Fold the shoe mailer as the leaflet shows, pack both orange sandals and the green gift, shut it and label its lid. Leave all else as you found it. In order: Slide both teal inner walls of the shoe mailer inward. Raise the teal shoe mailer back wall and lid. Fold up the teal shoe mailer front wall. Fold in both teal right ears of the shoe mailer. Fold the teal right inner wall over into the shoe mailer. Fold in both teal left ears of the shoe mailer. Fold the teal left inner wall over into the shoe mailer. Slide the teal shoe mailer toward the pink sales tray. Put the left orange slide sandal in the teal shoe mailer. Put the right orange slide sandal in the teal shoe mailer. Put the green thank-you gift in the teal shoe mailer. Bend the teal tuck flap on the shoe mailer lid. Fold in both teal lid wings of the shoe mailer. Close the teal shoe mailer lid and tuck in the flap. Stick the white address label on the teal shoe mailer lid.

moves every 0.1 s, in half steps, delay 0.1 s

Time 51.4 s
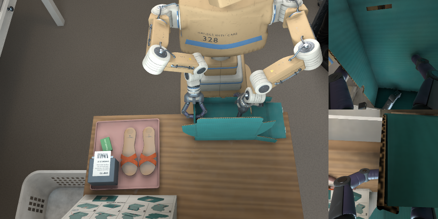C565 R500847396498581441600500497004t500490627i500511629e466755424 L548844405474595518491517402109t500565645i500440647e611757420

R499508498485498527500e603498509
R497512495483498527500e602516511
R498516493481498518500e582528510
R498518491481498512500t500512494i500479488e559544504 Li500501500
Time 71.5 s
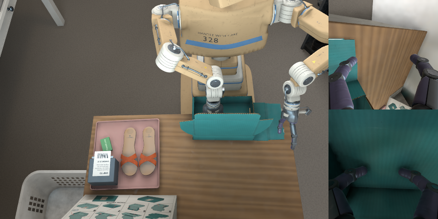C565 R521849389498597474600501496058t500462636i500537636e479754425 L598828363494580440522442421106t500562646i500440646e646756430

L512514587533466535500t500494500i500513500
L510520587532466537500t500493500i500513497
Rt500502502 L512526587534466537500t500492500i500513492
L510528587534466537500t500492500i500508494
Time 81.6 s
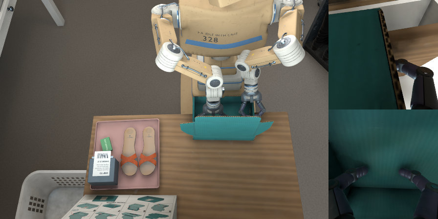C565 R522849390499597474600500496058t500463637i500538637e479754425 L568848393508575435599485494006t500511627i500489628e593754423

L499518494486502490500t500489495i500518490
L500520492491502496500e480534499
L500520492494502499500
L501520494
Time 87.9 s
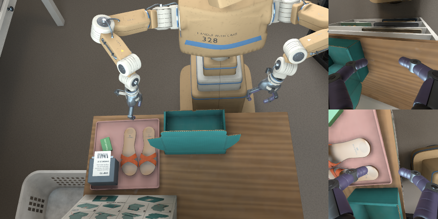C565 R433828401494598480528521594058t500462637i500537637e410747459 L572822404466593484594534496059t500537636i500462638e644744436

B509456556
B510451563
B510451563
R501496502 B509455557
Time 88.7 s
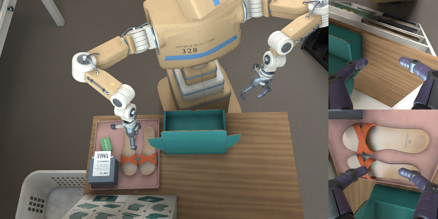C565 R434829365501598480500520598058t500462637i500537637e396746415 L566822408472593475591534523059t500537636i500462638e628744460

hold
hold
hold
hold
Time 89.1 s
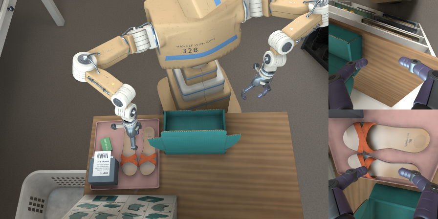C565 R434829365501598480499520598058t500462637i500537637e396747415 L566822408472593475591534523059t500537636i500462638e627744460

hold
hold
R501490502e499506494 L501492502e503508495
R501478502e496508491 L500478502e507514489
R500462502e494502490 L500462502e507508487
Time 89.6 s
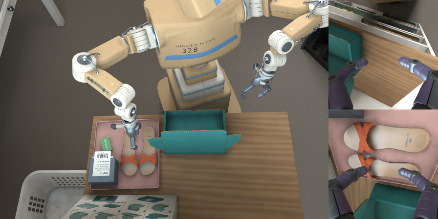C565 R434827365501598479500521598058t500462637i500537637e396747415 L566821408472593475591534523059t500537636i500462638e628745459

R500450502e496492491 L501450502e505498489
R499440504e500482492 L500442502e502490490
R501444504e503472495 L500446502e498486491
R501460502e505468495 L500460502e498484493
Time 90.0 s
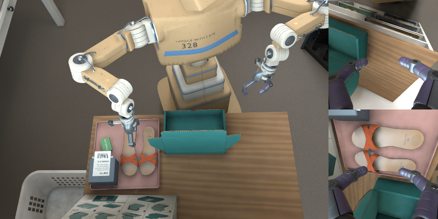C565 R434818365501598479500521598058t500462637i500537637e394746414 L566812408472593475591534523059t500538636i500462638e629744458

R502462500e505464495 L501464502e498484493
R501458502e505460497 L501460502e498482493
R501456502e504458499 L500456502e498484493
R501462502e505464497 L499462504e496488491
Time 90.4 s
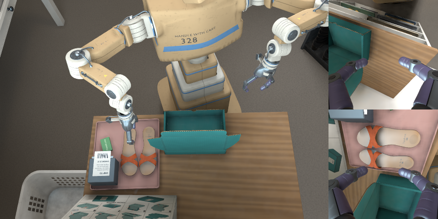C565 R434809365501598480500520598058t500462637i500537637e394738414 L566802408472593475591534523059t500538636i500462638e629740457

R501470502e503466497 L501472502e496494491
R501484502e503476497 L501484502e496504491
Le498510493
hold
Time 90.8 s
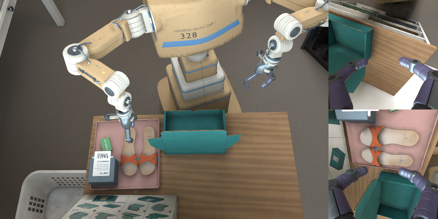C565 R434804365501598480500520598058t500462637i500537637e395731414 L566798408472593475591534523059t500537636i500462638e628739455

hold
hold
R514532483499500494500t500501499i500497497e511506488
R528570460498500489500t500510494i500492496e523520475
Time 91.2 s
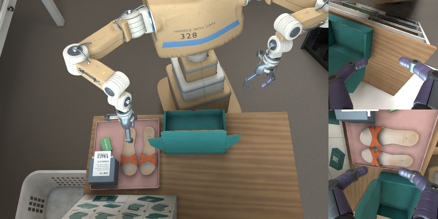C565 R434805364501598479500521598058t500462637i500537637e395731414 L566798408472593475591534523059t500537636i500462638e628740455

R531586450499500487500t500505499i500492499
R529588449499498485500t500499499i500497496
R524588454498498485500t500504497i500499497
R518588459496500484500t500501496i500500497
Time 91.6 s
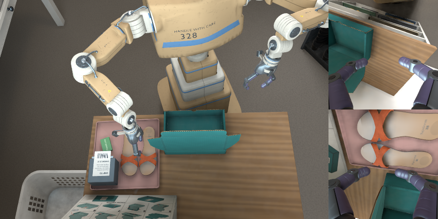C565 R441824354510598481501519598046t500467634i500529633e400737408 L566798408472593475591534523059t500538636i500462638e628740455

R510556476t500502497i500497499
R504516493t500500499
Rt500502500
Rt500503500
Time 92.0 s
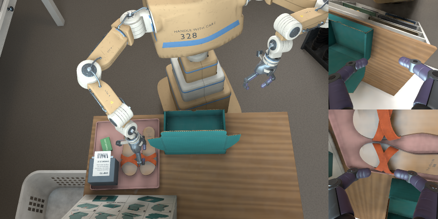C565 R443834349515597480502520598042t500470630i500528631e402744405 L566798408472593475591534523059t500538636i500462638e628740455

R502500500t500503500
R507518496
R513536491
R511546490
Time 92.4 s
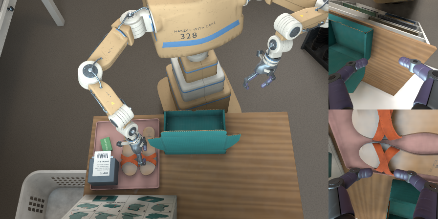C565 R443835349515597479502521598037t500473630i500527631e403745404 L566797408472593475591534523059t500538636i500462638e628740455

R507546496
R504536499
R501522502
R501510502
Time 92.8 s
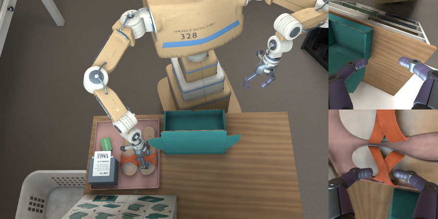C565 R445846347515597479502521598037t500473630i500527631e407751402 L566798408472593475591534523059t500538636i500462638e628740455

R500500502
hold
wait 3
R501498502500502500500t500504500i500495500
R501500502
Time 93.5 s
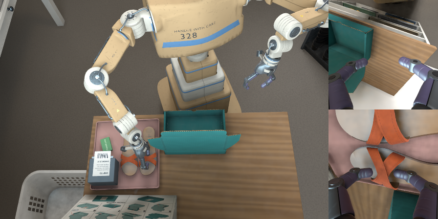C565 R445847347515597479502521598037t500473630i500527631e407752402 L566798408472593475591534523059t500538636i500462638e628740455

Ri500495500
R501498502t500503500i500495500
R501498502i500495500
Rt500503500i500495500
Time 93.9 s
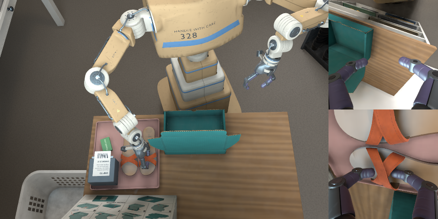C565 R445848347515597479503521598027t500477630i500521631e407752402 L566798408472593475591534523059t500538636i500462638e628740455

R500498502t500503500i500495500
R500500502t500504500i500495500
Rt500504500i500495500
Rt500504500i500495500
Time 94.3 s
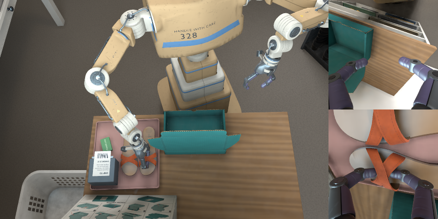C565 R445848347515597479503521598017t500481630i500515631e407752402 L566798408472593475591534523059t500538636i500462638e628740455

R501498504t500498500i500495500
R501496504502500500500i500495500
R501482502506500499500i500495500
R501466502510498500500i500495500
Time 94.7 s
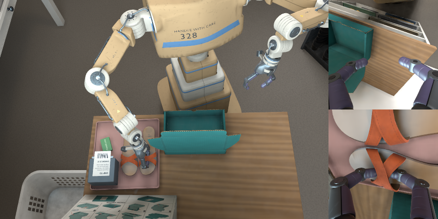C565 R445848347515597480503520598011t500481631i500509631e408752402 L566798408472593475591534523059t500537636i500462638e628740455

R502446511514498501500t500509497i500492495
R501432521515498499500t500515493i500484488
R502430535515498499500t500518490i500480483
R502436550515498499500t500513494i500483488
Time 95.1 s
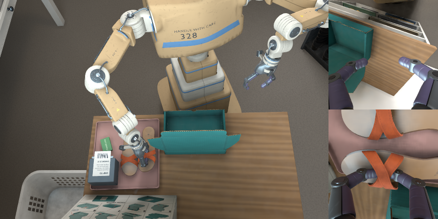C565 R445839349516598488502512599000t500488628i500502628e409747401 L566798408472593475591534523059t500537636i500462638e628740455

R501446562516498500500
R501458564514496501500i500483488
R502474544510498500500t500512494i500482487
Rt500512493
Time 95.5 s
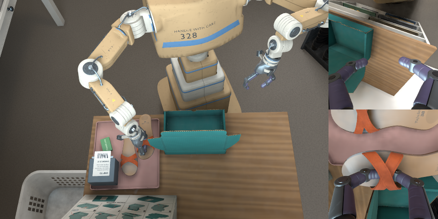C565 R445828360516599498500502600000t500491628i500502628e404741404 L566798408472593475591534523059t500537636i500462638e628740455

R501496504i500481486
hold
R502494511502504500500
R506482541504530499500
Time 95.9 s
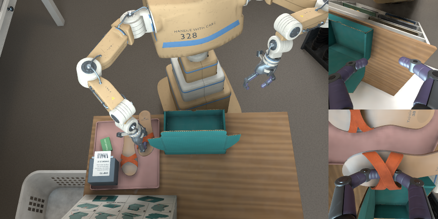C565 R445827362516599500500500600000t500491628i500502629e404741404 L566798408472593475591534523059t500537636i500462638e628740455

R513470571505560497500e453492532
R527464583505574495500
R545466577505578495500
R568476552507578496500
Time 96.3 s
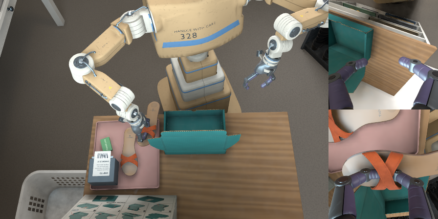C565 R448822374517598496535497594000t500491628i500502629e396740410 L566797408472593475591534523059t500538636i500462638e628740455

R584486527508576494500
R594496503508578494500
R593502484508580494500
R590508471506578493500e587500455
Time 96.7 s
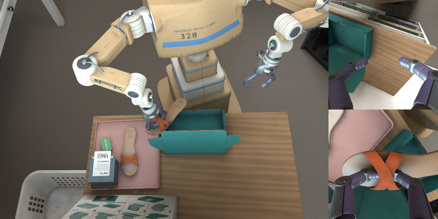C565 R461820380517598491575493566000t500491628i500502629e404739405 L566798408472593475591534523059t500537636i500462638e628740455

R583510463504576493500e592506463
R581514456504578493500e596512468
R575520457506574493500e591516475
R545534468503546497500
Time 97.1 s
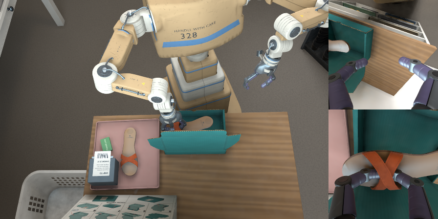C565 R480822373514598486598487514000t500491628i500502629e423740396 L566797408472593475591534523059t500538636i500462638e628740455

R517548481499518498500
R498556491
R496558493
R498556491
